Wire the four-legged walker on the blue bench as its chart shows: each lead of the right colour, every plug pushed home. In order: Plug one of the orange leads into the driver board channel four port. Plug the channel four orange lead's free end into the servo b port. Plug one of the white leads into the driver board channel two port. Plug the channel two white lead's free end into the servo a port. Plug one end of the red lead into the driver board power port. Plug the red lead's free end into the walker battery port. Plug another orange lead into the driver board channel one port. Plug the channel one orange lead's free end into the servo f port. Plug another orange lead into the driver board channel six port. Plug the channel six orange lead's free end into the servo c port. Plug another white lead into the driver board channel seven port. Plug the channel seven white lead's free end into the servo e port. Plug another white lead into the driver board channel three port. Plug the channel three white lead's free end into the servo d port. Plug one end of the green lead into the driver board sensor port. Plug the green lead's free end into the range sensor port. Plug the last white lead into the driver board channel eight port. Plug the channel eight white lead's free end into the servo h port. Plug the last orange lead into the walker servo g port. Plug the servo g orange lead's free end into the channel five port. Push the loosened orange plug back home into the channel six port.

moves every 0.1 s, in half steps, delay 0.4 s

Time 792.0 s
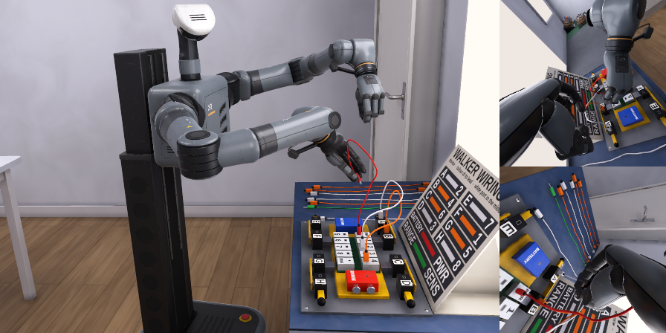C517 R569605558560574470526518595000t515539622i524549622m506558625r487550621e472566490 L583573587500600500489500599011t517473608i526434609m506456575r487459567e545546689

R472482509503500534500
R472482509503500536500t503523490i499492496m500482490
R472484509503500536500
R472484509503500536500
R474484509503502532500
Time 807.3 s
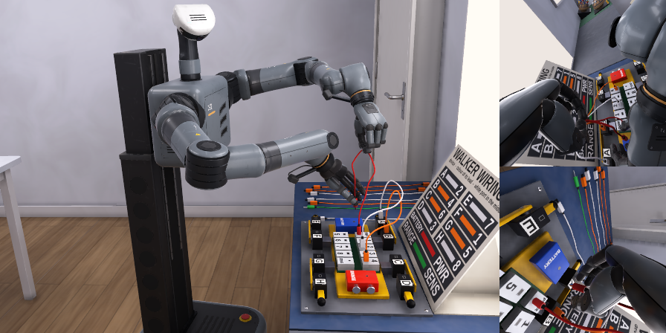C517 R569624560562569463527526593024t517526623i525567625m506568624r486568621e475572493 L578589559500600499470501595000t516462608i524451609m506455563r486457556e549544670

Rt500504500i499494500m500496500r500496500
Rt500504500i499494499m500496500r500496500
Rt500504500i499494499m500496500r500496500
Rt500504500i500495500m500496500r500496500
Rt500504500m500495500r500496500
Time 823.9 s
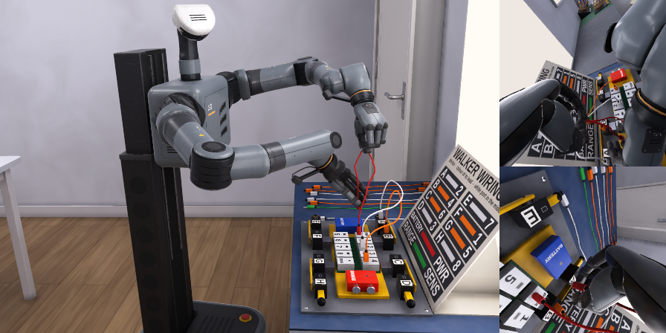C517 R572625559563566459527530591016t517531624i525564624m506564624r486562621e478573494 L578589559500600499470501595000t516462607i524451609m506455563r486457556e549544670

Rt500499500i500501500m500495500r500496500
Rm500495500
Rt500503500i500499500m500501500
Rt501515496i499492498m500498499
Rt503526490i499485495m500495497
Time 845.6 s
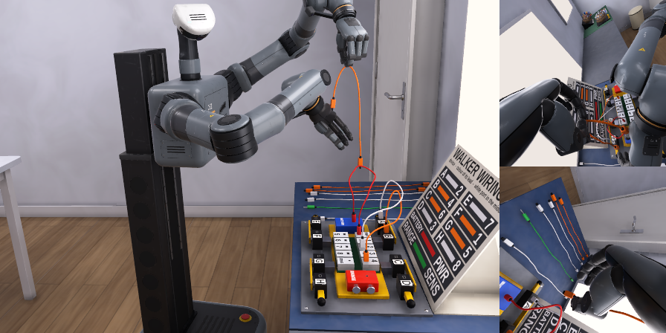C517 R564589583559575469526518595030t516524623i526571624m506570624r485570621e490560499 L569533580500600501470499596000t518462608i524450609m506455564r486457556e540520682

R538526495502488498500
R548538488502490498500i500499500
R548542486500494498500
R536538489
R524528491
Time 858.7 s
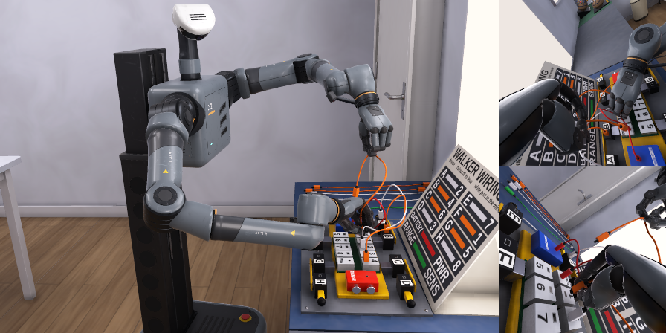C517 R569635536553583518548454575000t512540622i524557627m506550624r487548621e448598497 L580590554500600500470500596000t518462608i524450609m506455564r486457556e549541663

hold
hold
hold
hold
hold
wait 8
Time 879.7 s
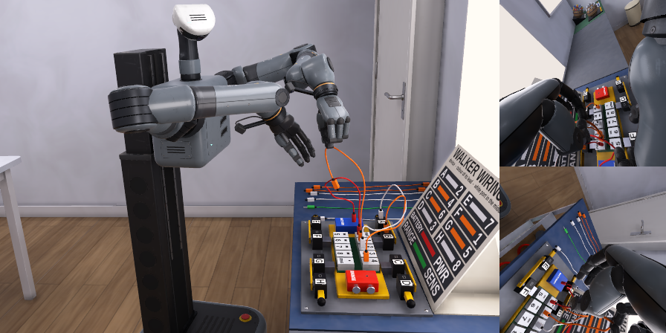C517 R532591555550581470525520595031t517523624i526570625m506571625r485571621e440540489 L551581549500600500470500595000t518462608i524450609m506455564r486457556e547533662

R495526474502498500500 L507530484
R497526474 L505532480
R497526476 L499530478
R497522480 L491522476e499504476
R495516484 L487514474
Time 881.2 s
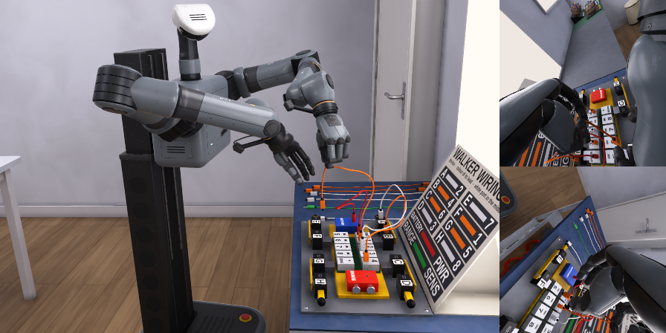C517 R530601546550582471524519595031t517523624i526570625m506571625r485571621e432530494 L550592539500600500470500595000t518462608i524450609m506455564r486457556e548538653

hold
hold
hold
hold
hold
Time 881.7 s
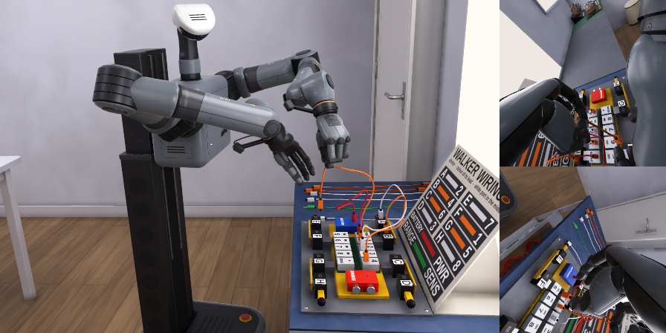C517 R530601546550582471524519595031t517523624i526570625m506571625r485571621e432530494 L550592539500600500470500595000t518462608i524450609m506455564r486457556e548538653

R514522495504502490500
R528544491505504482500
R536552487505504484500
R537552485504502488500
R531544485
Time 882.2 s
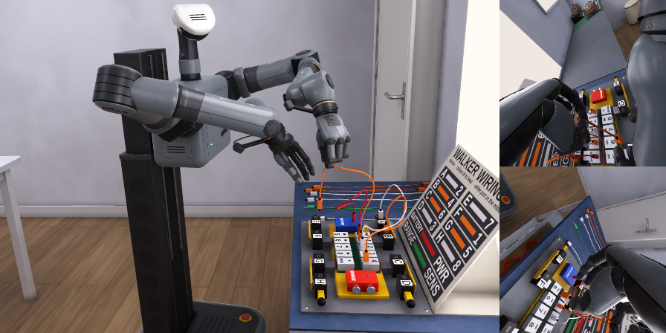C517 R531602546551581471524519595031t517523624i526570625m506571625r485571621e432530494 L550592539500600500470500595000t518462608i524450609m506455564r486457556e548538653

R524532489502500498500
R512518496
hold
hold
R500498500
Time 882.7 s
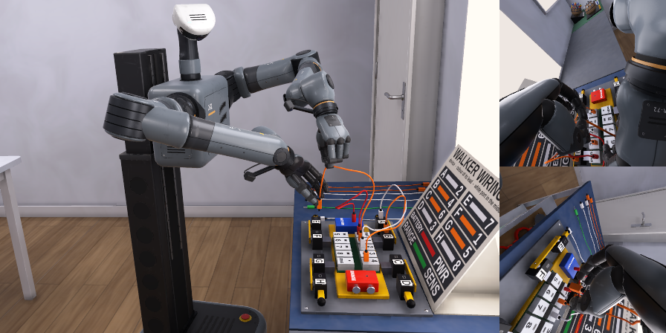C517 R540615542559576473528512595031t517523624i526570625m506571625r485571621e437543489 L550592539500600500470500595000t518462608i524450609m506455564r486457556e548538653

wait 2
R502500500498502500500t500507500i500495500m500495500r501494500
R502500498496502500500
R502500498t500507500i499495500m500494500r501494500
Rt500506500i499495500m500494500r501494500
Rt499506500i499495500m500494500r501494500
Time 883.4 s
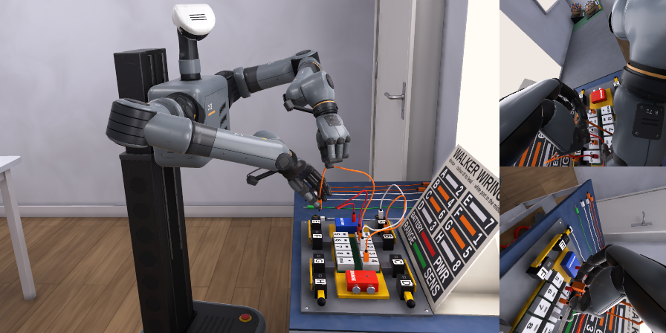C517 R541616542559576473528511595031t517523624i526570625m506571625r485571621e438547488 L550592539500600500470500595000t518462608i524450609m506455564r486457556e548538653

Rt499506500i499494500m500494500r501494500
R500500502t500506500i499494500m500494500r501494499
Rt500502499m500494499r501494499
Rt502514495i499494497m500497498
Rt503526489i499488494m500495496
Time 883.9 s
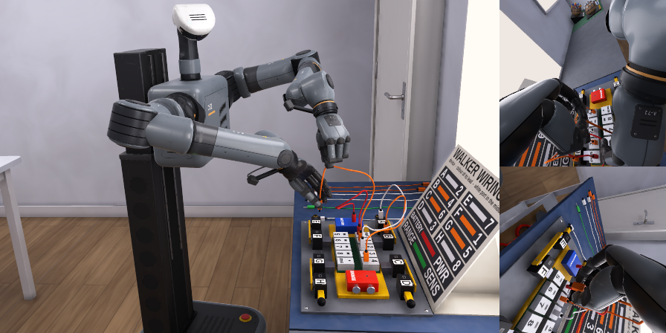C517 R542616541559576472529513595013t517533624i525562625m506562625r486561621e439547488 L550592539500600500470500595000t518462608i524450609m506455564r486457556e548538653

Rt505534484i499483492m500493496
Rt506529486i498481492
Rt507526488i498479491m500493497
hold
Rt508525488
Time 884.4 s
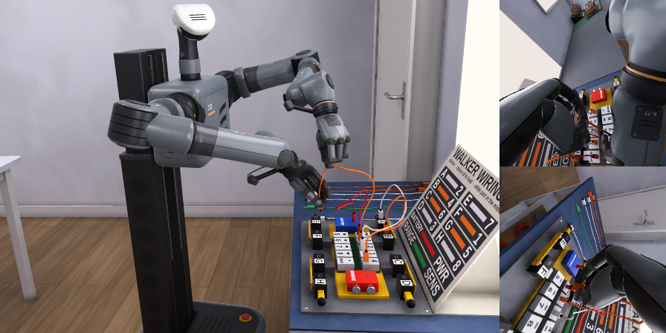C517 R542616541559576472529513595005t516536624i525559625m506557624r487554621e439547488 L550592539500600500470500595000t518462608i524450609m506455564r486457556e548538653

hold
hold
hold
hold
Lt501493496i500506495m500500502r500500502
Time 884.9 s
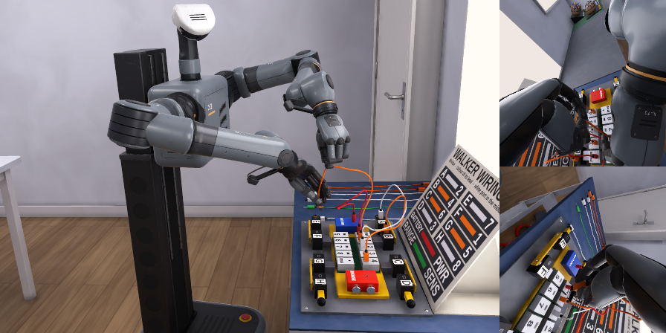C517 R542616541559576472529513595001t514541622i525561625m506556624r487554620e439547488 L550592539500600500470500595000t518462608i524450609m506455564r486457556e548538653

Lt500501498i500496498m500501507r500502506
Rt509525488i498478491 Lt500507500i501489500m500500508r500501506
Lt500508500i501488500m500500506r500501505
Lm500500505r500501505
Lr500501504
hold
Ri498476489m500495497 Lm500500501
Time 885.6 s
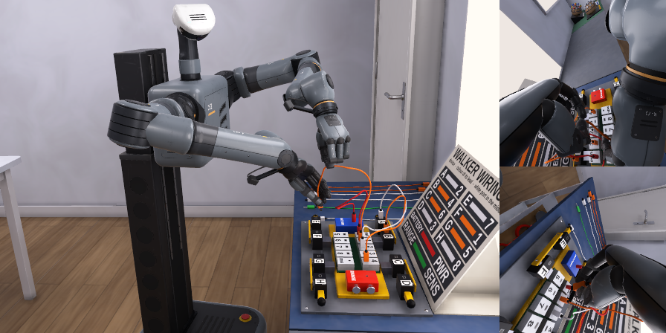C517 R542616541559576472529513595000t515541622i525561625m506555623r487554620e439547488 L550592539500600500470500595000t518465607i525443608m506456571r487459562e548538653

hold
hold
R500500504508502500500
R498502508516506501500 L500500504
R498504512522508503500t509524488m500496498 L507504524500502500500
R499504516528510503500 L514508548500506500500
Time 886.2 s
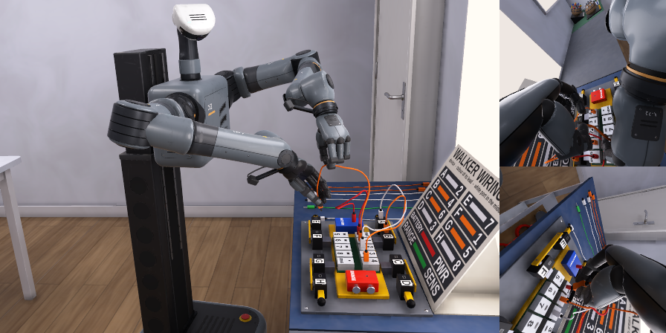C517 R542616541559576472529513595000t515542622i525561625m506555623r487554620e439547488 L550592539500600500470500595007t517470607i525437609m506456575r487460566e548538653

R499504518532510503500 L519510571500508500500
R499506518532512503500 L523512587500510500500e501502586
R499516518532512503500t505527487i498479492m500494497r500499500 L526516597500510502500e495504590
R499526516530510503500 L528518599500510502500e488504597
R498546508522508503500e492560498 L528518601500512500500
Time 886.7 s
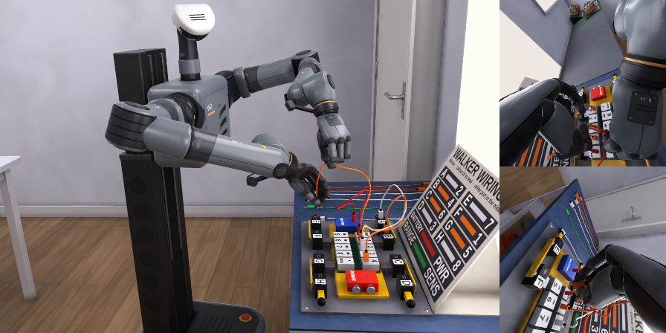C517 R541617544556580480533501594000t516542622i525561625m506555623r487554620e438548488 L551592543500600500471500596007t517470607i525437609m506456575r487460566e548538658

R498562504512506502500 L528516603502512500500
R498558504 L528516603502510500500
R498544502 L528518603502510500500
R500524500 L528518603502512502500
L528516601502512502500
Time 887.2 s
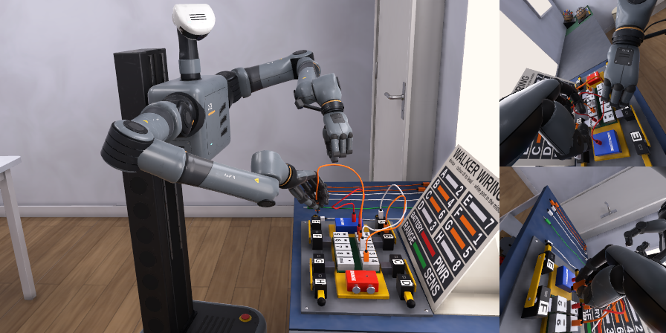C517 R541624549552586500544474586000t514543621i525562626m506555623r487553620e435560487 L558597570500600499482501598007t517470607i525437609m506456575r487460566e546540684

L528516601502512500500
R498500500 L528518603502512500500e454496554
L530518603502510500500
L530518601500510502500
L528526599500510502500
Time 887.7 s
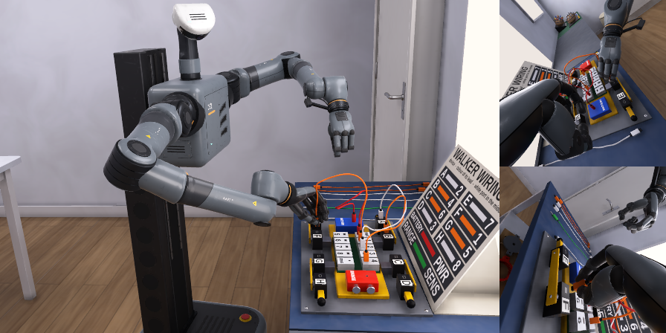C517 R541634550552585501544472585000t514544621i525562626m506555623r487553620e435569488 L565602599500600500492500600007t517470607i525437609m506456575r487460566e536542706

L526534597502510500500
L524546593502510500500
L521558583502508500500
L519574569502506500500
L514586556e502518502
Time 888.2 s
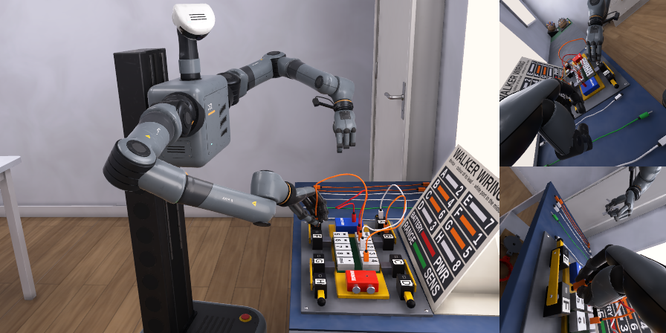C517 R540634550552585501544472585000t514544621i525562626m506555623r487553620e435569488 L572606624500600499502501600007t517470607i525437609m506456575r487460566e523542720

L508596542500502500500e512522496
L505596530
L501588522
L501576518502500500500
L501560516
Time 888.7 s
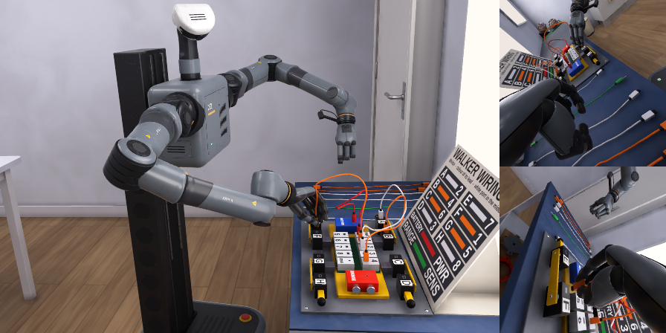C517 R540634550552585501545472585000t514544621i525562626m506555623r487553620e435569488 L578625648500600500510500600007t517470607i525437609m506456575r487460566e519546723

L500546512
L500524506
hold
hold
L500500500
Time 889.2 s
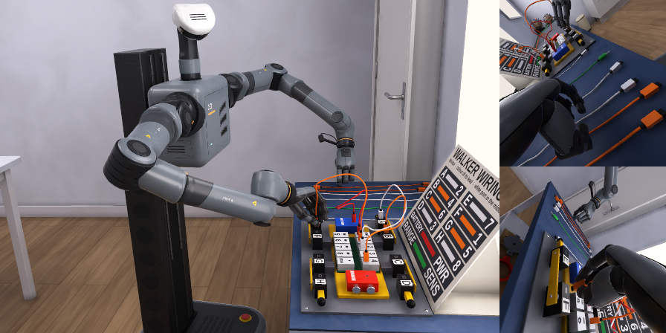C517 R540634550552585501545472585000t514544621i525562626m506555623r487553620e435569488 L578648654499600500510500599007t517470607i525437609m506456575r487460566e523555722

hold
R502502498504500502500
R502504496514500507500 L500502502
R502506494518500509500 L500504504
R500508494512500506500 L500506502
R500510496506500504500 L500508500
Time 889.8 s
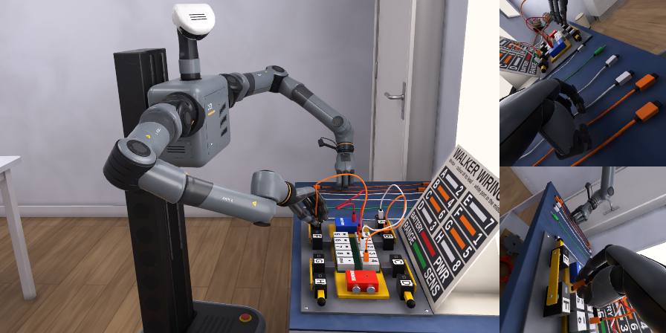C517 R540634550552585501545472585000t514544621i525562626m506555623r487553620e435569488 L578651655500600500510500599007t517470607i525437609m506456575r487460566e523556721

R500508500502500502500 L498510500
R502506500 L498510500
R500506500 L500510500
R500506500
L500502500
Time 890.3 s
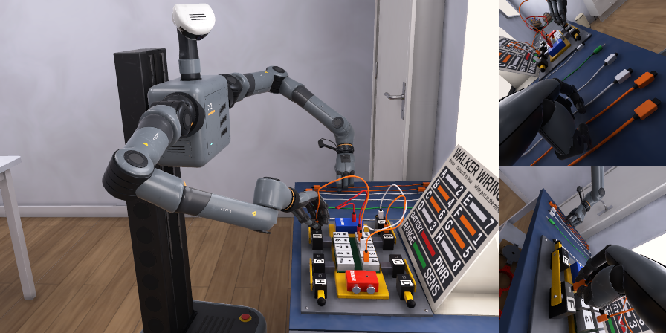C517 R540636549547588510546466582000t514544621i525563626m506555623r487553620e433575489 L579652656500600500510500599007t517470607i525437609m506456575r487460566e524557721

Li500501501
hold
hold
R500506498500502500500
R500510498500506500500
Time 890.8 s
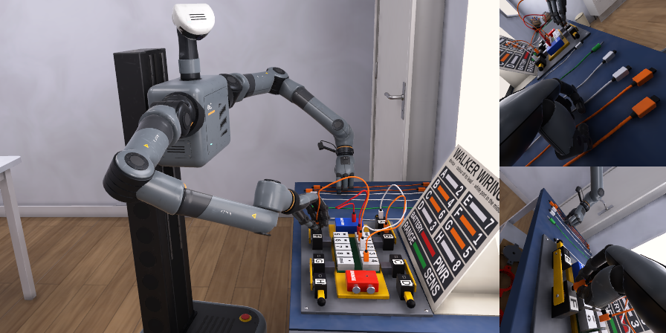C517 R541637549547588510546466582000t514544621i525563626m506555623r487553620e433576489 L578654656500600500510500599007t517470607i525437608m506456575r487460566e524558721

R500514498500508500500
R500516498
R500516496498498502500 L502504500500502500500
R500518494498494502500
R502518494500492502500 L502504500500500500500
R502516496500490502500
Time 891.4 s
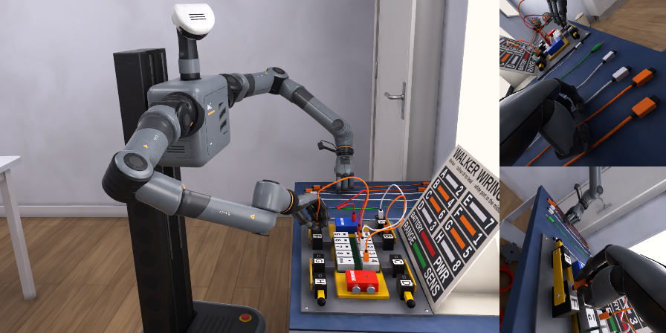C517 R541637549548587509549465580000t514544621i525563626m506556623r487553620e432576490 L578654656500600500510500599007t517470607i525437609m506456575r487460566e524558721

R500518496
hold
R502514496498504502500
R500514496498506502500 Li500499500
R500516496498506502500
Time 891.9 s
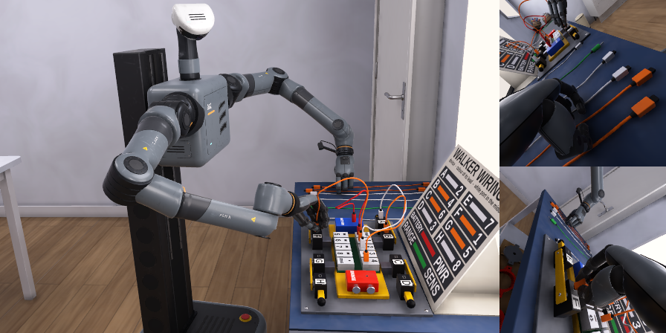C517 R541638549547587512544465583000t514545621i525563626m506556624r487553620e433578490 L578654656500600500511500599007t517470607i525438609m506456575r487460566e524558721

R500518496
R500518494
Lt500500501
hold
hold
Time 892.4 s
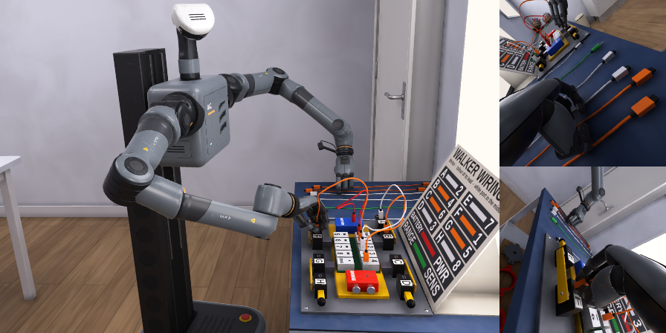C517 R541639549547587511546465582000t514545621i525564626m506556624r487553620e433578490 L578654656500600500511500599007t517470607i525437609m506456575r487460566e524558721

Lt500496500i500505500
L502502498
hold
Lt500498500i500505500
Lt500498500i500505500
Lt500498500i500505500
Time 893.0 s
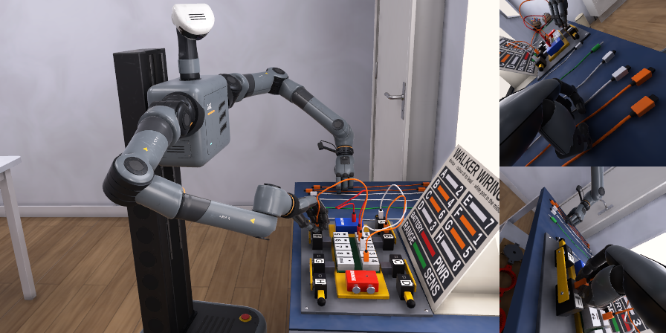C517 R541639549547587511546465581000t514546620i525564626m506557624r487553620e432579490 L578654656500600500511500599004t517468607i525439609m506456575r487460566e524558721

L502504500t500497500i500505500
Lt500496500i500505500
Li500505500
Lt500496500i500505499
Lt500496500i500505499
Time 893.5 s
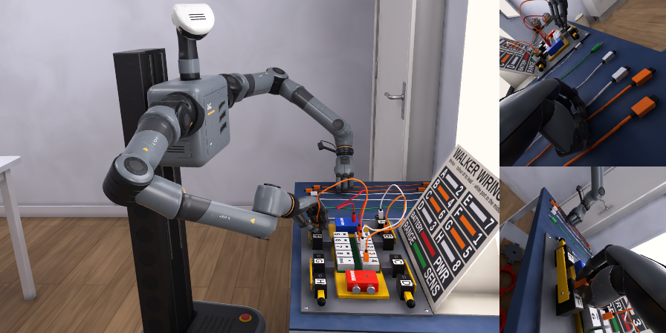C517 R541639549547587511546465581000t514546620i525564626m506557624r487553620e432579490 L578654656500600500511500599000t518465607i525445609m506456575r487460566e524558721

R500518496 L502504500i500501500
Lt500497498i500504497
L502504500t501493496i500508495m500500497r500500497
Lt501489494i499512492
Lm500500497r500500497
Lm500500497r500500497
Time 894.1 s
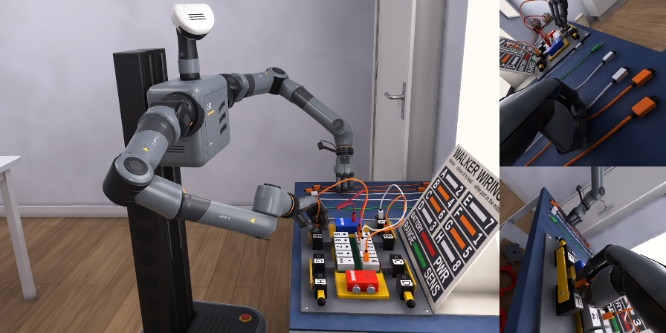C517 R540639549548587511546465581000t514546620i525564626m506557624r487553620e432579490 L578654656500600500511500599000t518461608i524449610m506456575r487460566e524558721

Lm500500497r500500497
Lm500500497r500500497
Lm500500497r500500497
Lm500500497
Lm500500497r500499498
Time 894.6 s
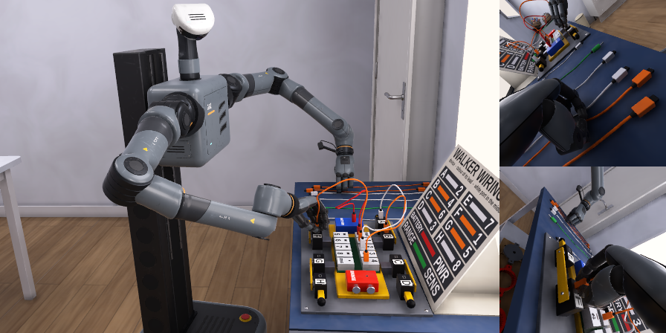C517 R540639549548587511546465581000t514546620i525564626m506557624r487553620e432579490 L578654656500600500511500599000t518461608i524450609m506456571r487460563e524558721

Re490526508 Lm500500497r500499498
Re485542515
Re483546519 Lm500499498r500499499
Re483546521
Re483548525 Lr500499499
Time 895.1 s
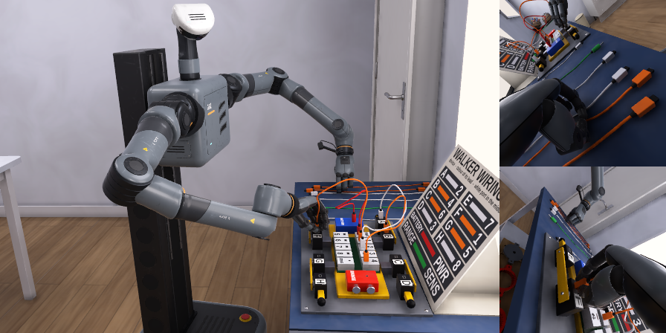C517 R540639549548587511546465581000t514546620i525564626m506557624r487553620e432579490 L578654656500600500511500599000t518461608i524450609m506456566r487459558e524558721

R498518496e483552531
Re481556535
Re484560541
R498518494e486560547
Re488560552
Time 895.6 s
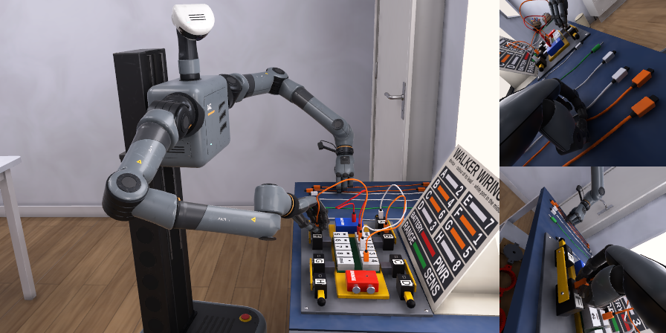C517 R541639549548587511546465581000t514546620i525564626m506557624r487553620e428590495 L578654656500600500511500599000t518461608i524450609m506455563r487458557e524558721

Re492562556
Re494560560
R498514496t506517492i498478492m500494497r500501501e498542546 L502486498
R498506496t504500499i499490496m500502499r499508501e499514518 L502458498500498500500
R498502494t502483502i500502498m500510500r499515500 L506430498500496500500
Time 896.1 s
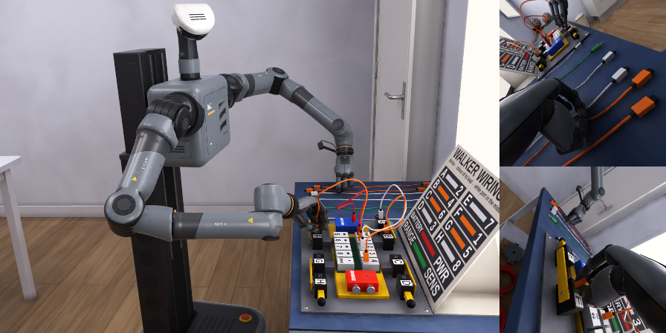C517 R541639549548587511546464581000t514547620i525565626m506557624r487553620e424606507 L578654656500600500511500599000t518461608i524450609m506455563r486458556e524558721

Rt502478503i500505499m500511501r499512500 L512412498500492500500
Rt502475503i500504499m500512501r499510500 L516406497500488500500
Rt502476503i500503499 L516404497500486500500
R496502498t503477503m500502500 L520406497500486502500
R492496498t503478503i500500501m500499500 L524408497500488502500
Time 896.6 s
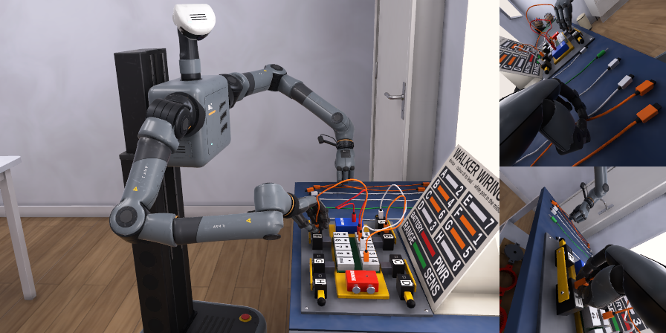C517 R541639549547588510546465582003t515544620i525566625m506560623r486560621e424614515 L579646656500600500509500600000t518461608i524450610m506455563r486458556e522554723

R488486498t503480503i500499501 L532410495500486500500
R484476499i500499500 L542414494500486500500
R482464503t499504500 L554422496500486500500e519484483
R482456503t498512500 L564430496500484500500
R486448503t498512499 L574438493500484500500
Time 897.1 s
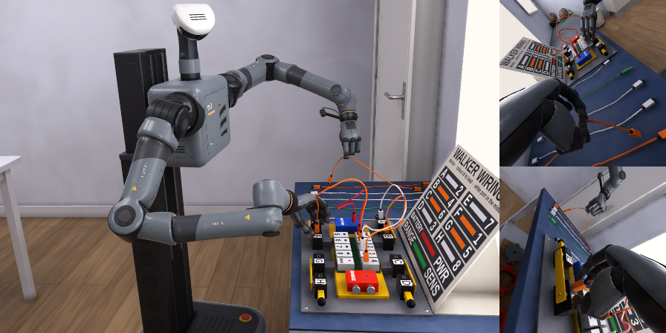C517 R540637549547587510546466582028t516526622i526571624m506571624r485570621e423613515 L583622655500600500498500600000t518461608i524450610m506455563r486458556e516545725

R488444500 L580448493500486500500
R492440500 L582456493500488500500
R494438502 L580462493500488500500
R494438502t500501500 L570466493500488498500
R494438500e515488483 L554472496502490498500
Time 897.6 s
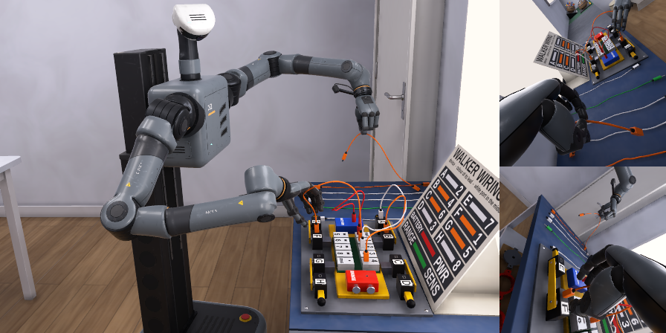C517 R535626549547588510547466582034t517520624i526570624m506570625r485570621e420610512 L600598654500600500482500598000t518461608i524450610m506455563r486458556e522542720

R494436502 L532470497
R496436502 L512464500
R496438506498498498500 L500444496
R498438512494498498500 L492424490500498500500e498468492
R505444520490496498500 L485412483
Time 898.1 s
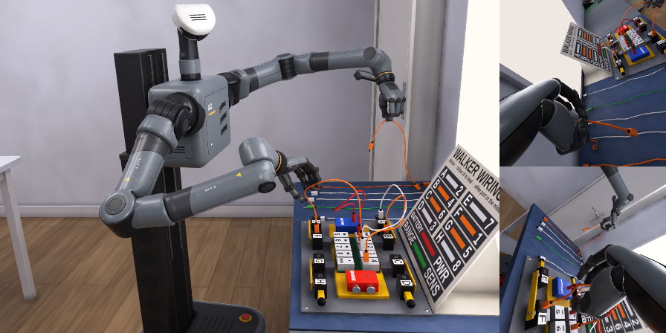C517 R533609549547588510547466582030t517523623i526570624m506570625r485570621e422605506 L620588652500600500471500596000t518461608i524450610m506455563r486458556e534543708

R511454528484494497500 L481410477
R515470533480494497500 L477410469
R517484537480494497500 L473410461
R517492537482492495500 L466412453
R517494535482492495500 L460414445e497464482
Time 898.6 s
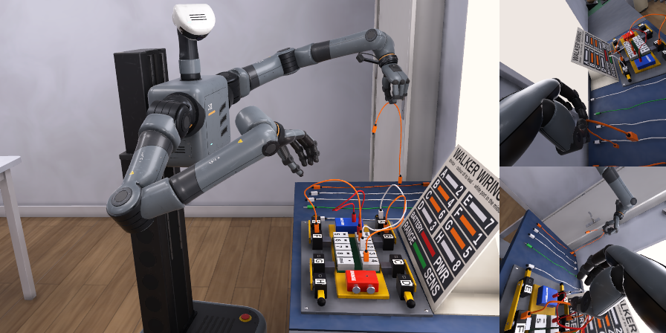C517 R533592551548588506545469584030t517523623i526570624m506570625r485570621e431598499 L620570650500600500470500595000t518461608i524450610m506455563r486458556e535537705

R517496533480494497500e560474490 L454422438e497466480
R515498535480494497500 L449430432e497470480
R517498535480492495500 L449446430e497476482
R517496535480492495500 L447464428e499482486
R517496537480492497500 L447482428e500486490
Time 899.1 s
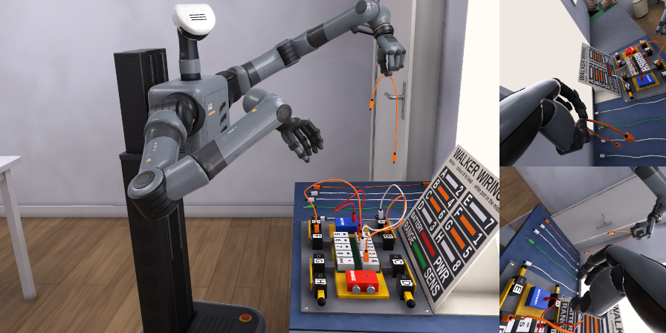C517 R538588561551586493539485591030t517523623i526570624m506570625r485570621e446587491 L611546638500600500470500595000t518461608i524450610m506455563r486458556e535529701

R519498537480492497500 L447494428498502500500e502490490
R525500537482494497500 L447500428e502492488
R531500539482494497500 L447500428e501490486
R539500537484494497500 L447500430
R545504530488496498500 L447500430
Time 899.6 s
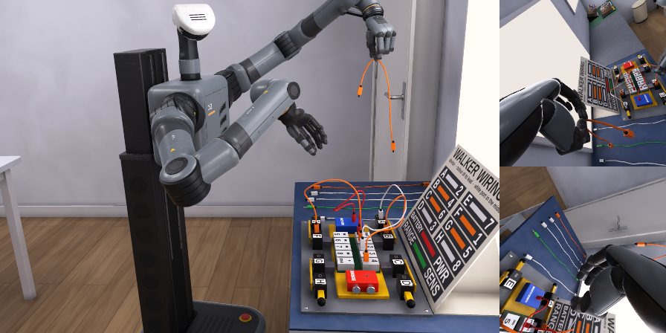C517 R543587570555581479532503595030t517523623i526570624m506570625r485570621e465580491 L597533619500600501470499595000t518461608i524450610m506455563r486458556e534523697

R547506522494496498500 L451500432
R545506514 L456500438
R540504510 L458498444e501484476
R534502509 L464498451
R526504507 L469500461
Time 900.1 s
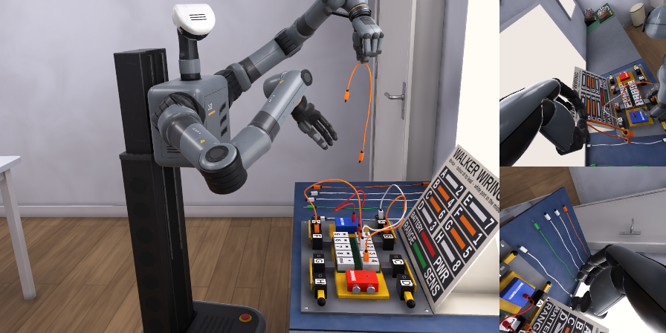C517 R553587579558575469528518594030t517523623i526570624m506570625r485570621e485576498 L583533599500600500471500596000t517461608i524450610m506455563r486458556e535520692

R522504507 L475500469
R514502503 L481500475
R504500502500500500500 L487500482
L492500490
R500500500 L496500496
